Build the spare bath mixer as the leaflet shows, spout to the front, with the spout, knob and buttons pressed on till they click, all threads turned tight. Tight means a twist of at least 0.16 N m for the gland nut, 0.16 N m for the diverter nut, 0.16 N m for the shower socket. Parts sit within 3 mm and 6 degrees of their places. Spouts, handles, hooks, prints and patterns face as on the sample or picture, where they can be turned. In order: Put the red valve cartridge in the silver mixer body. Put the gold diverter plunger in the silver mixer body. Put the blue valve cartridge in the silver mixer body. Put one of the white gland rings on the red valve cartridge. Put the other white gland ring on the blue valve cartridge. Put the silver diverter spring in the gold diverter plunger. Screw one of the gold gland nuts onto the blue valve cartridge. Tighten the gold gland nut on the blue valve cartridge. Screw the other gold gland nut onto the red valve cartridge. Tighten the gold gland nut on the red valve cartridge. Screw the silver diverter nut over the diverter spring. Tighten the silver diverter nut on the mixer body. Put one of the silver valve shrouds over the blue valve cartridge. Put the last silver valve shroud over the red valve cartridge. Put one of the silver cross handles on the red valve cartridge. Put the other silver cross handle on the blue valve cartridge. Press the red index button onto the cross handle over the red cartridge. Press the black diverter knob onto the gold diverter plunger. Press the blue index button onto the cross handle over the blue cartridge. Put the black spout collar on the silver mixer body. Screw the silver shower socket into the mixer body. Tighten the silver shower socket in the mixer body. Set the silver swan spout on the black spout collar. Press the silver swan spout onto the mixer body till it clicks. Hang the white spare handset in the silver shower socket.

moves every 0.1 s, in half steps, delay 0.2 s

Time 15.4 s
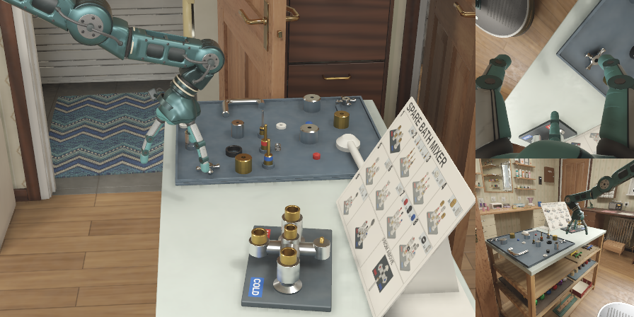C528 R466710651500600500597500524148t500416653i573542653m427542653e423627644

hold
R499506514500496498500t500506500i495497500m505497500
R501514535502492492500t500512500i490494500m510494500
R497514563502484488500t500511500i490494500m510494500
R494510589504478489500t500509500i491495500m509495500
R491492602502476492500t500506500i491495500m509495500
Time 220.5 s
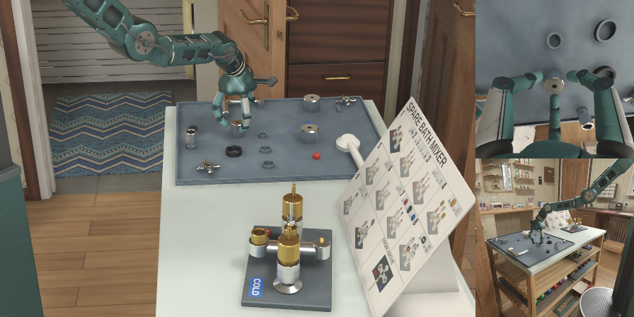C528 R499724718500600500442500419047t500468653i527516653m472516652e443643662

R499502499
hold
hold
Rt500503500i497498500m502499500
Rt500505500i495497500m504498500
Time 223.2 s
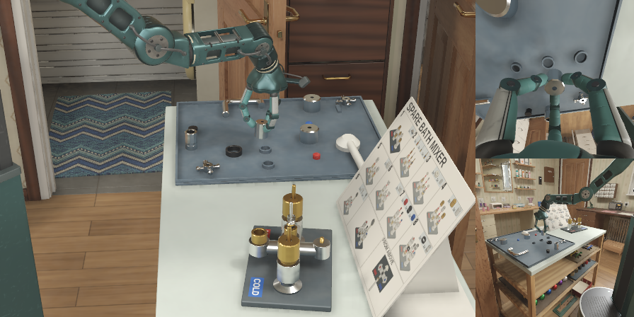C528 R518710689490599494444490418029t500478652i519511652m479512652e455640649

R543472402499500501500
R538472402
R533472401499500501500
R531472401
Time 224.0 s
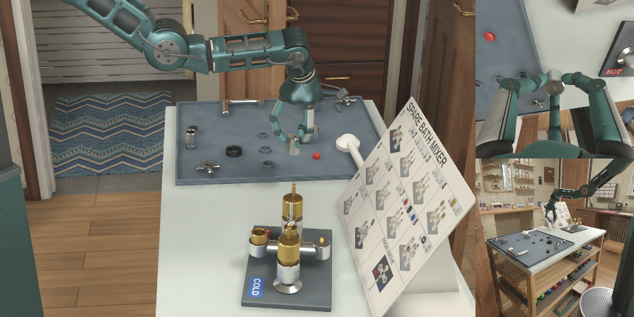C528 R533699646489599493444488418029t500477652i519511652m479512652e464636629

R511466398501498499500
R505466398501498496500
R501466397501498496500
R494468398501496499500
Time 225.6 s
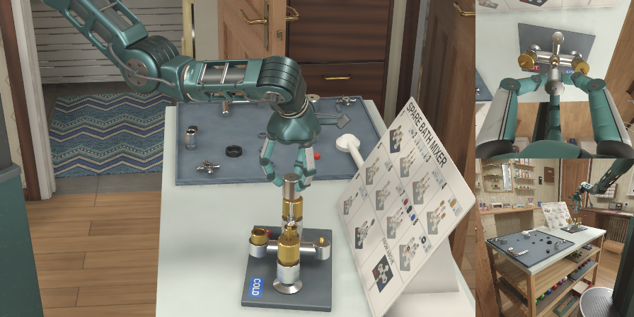C528 R526684575500600500454500411029t500478652i519511652m479512652e460631591

hold
R500514500
R501530501501500501500
R501540501
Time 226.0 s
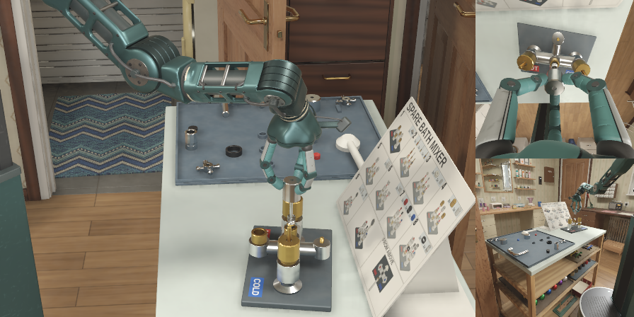C528 R526685575500600500454500411029t500478652i519511652m479512652e460631591

R503538500
R500532500
R499526499
R497520500
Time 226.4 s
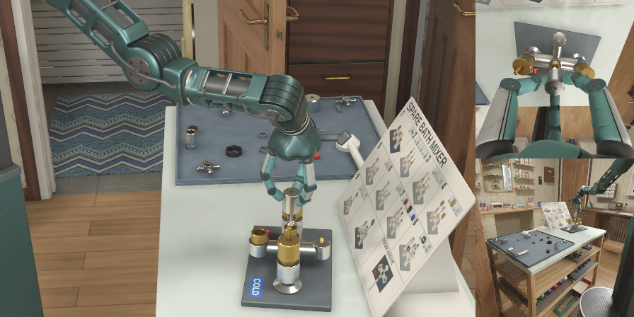C528 R526693575499600501454500411029t500477652i519511652m479512652e461629591

R500514500
R501508501
hold
R500500500
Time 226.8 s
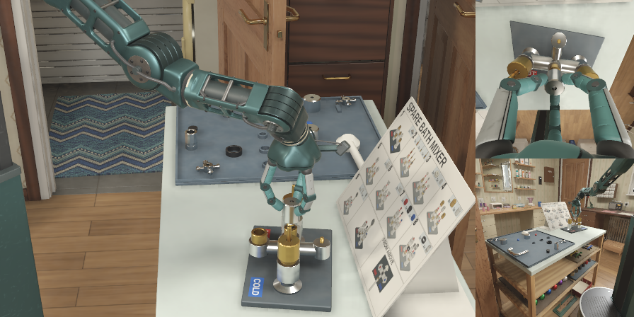C528 R526697575499600501454500411029t500477652i519511652m479512652e461629591

hold
R497502500
R499512501
R500524500
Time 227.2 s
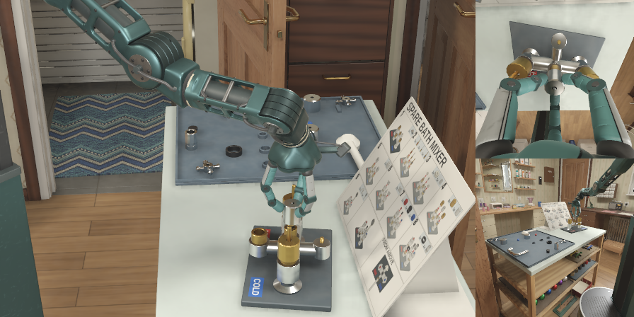C528 R526697575499600501454500411029t500478652i519511652m479512652e461629590

R500522500
R500514500
R500510500
hold
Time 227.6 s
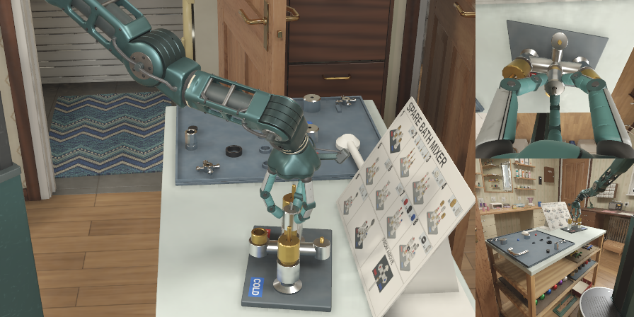C528 R526702575499600501454500411029t500477652i519511652m479512652e463627590

hold
Ri488492494m511492494
Ri488492494m511492494
Ri488492494m511492494
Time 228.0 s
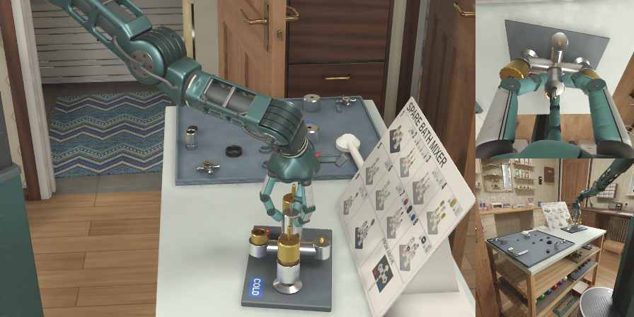C528 R526703575499600501454500411029t500478652i519511652m479512652e463626590

R501500501500506500500i488492494m512492494
R501500501500530500500i488492494m512492494
R501500501500556500500i488492494m512492494
R500500500500572500500i488492494m512492494
R501500501499580501500i488492494m512492494
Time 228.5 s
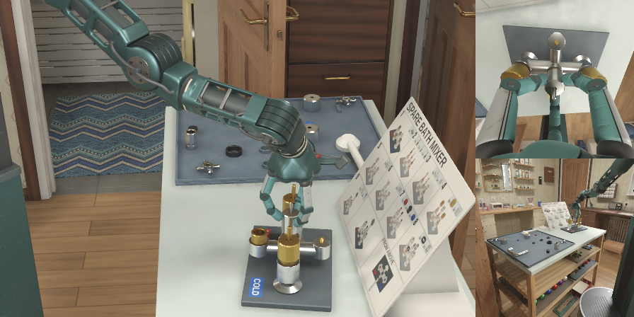C528 R526703575499600501436500423029t500478652i519511652m479512652e458633592

R501500501499582501500i488492494m512492494
R501500501500584500500i488492494m512492494
R501500501499584499500i488492494m512492494
R501500501497584500500i488492494m512492494
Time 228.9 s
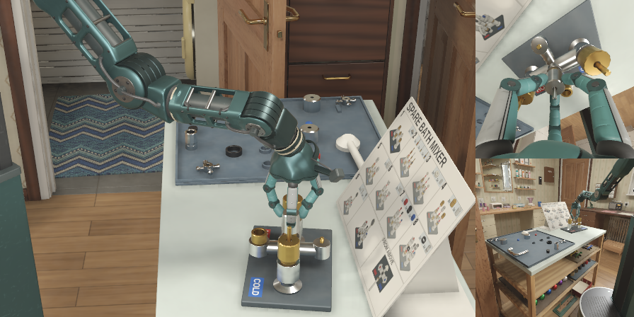C528 R526703575499600501404499473029t500478652i519511652m479512652e451644599

R503500503499564501500i488492494m512492494
R503500503500530500500i488492494m512492494
Ri487492494m511492495
Ri487492494m511492495
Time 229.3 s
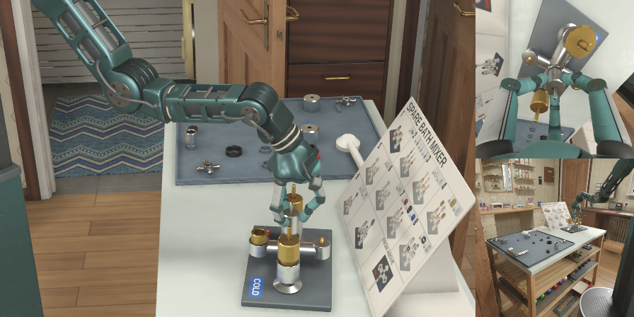C528 R526703575499600501401499516029t500478652i520511653m479512652e449647603

Rt500509496i488492494m511492495
Rt500504499i494496498m505496498
R501500501499498501500t500499500i500500501m499500500
R501500501499496501500i501500500
Rt500498500i501501500m499501500
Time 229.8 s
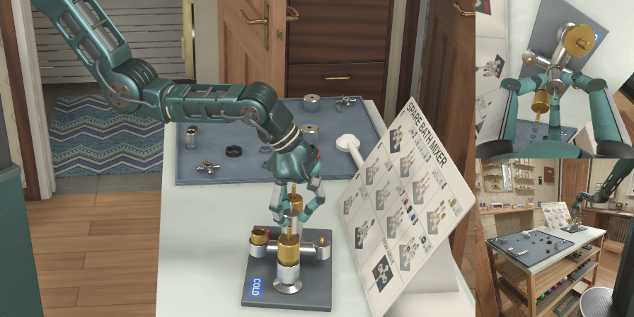C528 R526703575500600501401499517030t500478652i520512653m479512652e448647604

R499502501500498494500t500498500i501501499m498501500
R496502501499502484500t500497500i502501499m497502500
R493504501496504476500m498501500
R493502501494502475500t500498500m500500499
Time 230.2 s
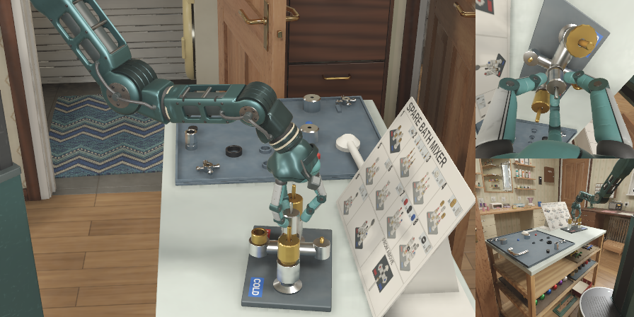C528 R526703575505600500401505516036t500475652i523513653m477513652e445649605

R493502501494500475500i501501500m501500500
R494502503496500476500t500498500
R494504500491476483500m499500501
R499502499483442494500
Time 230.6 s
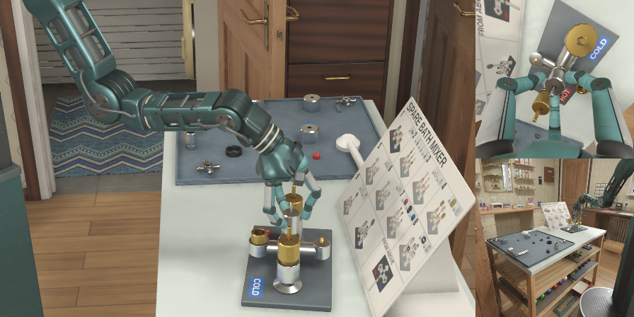C528 R525703576523597496404524517038t500473652i524514653m476514652e435656608

R501500499476416502500
R501500499473402504500
R501500499472396506500
R501498499472392506500
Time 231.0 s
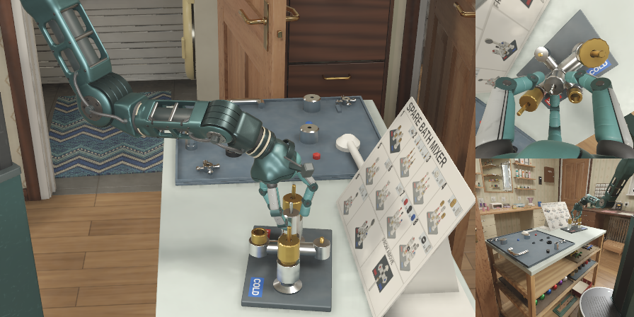C528 R525704576527596495411523460040t500472652i524514653m476514653e436654604

R501498499470392504500
R501498499470392504500
R500500500472394506500
R501500501472394506500
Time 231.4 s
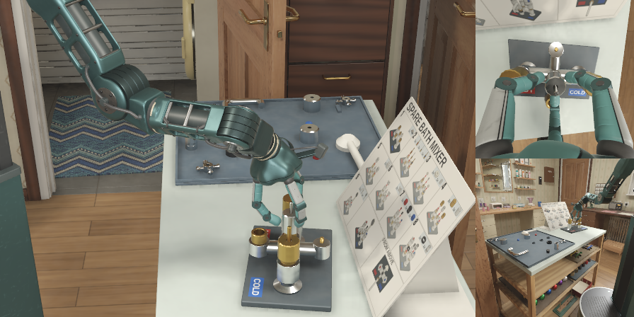C528 R525704575527596495458507410040t500472652i525514653m476514653e444648598

R501500501469394506500
R501498501469394506500
R499498501470394507500
R499498501472394506500
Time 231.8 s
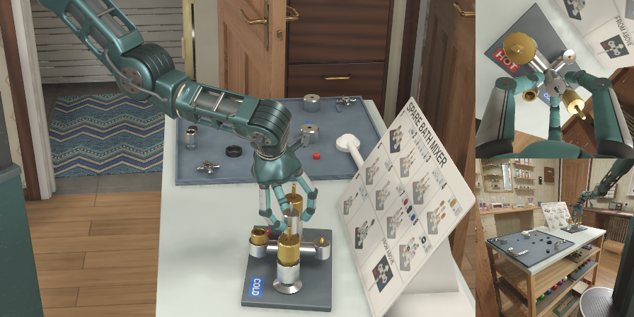C528 R525704575528596495544483412040t500472652i525514653m476514653e460632593

R501498501470392504500
R501498501469394506500
R501498501469394506500
R500500500469394506500
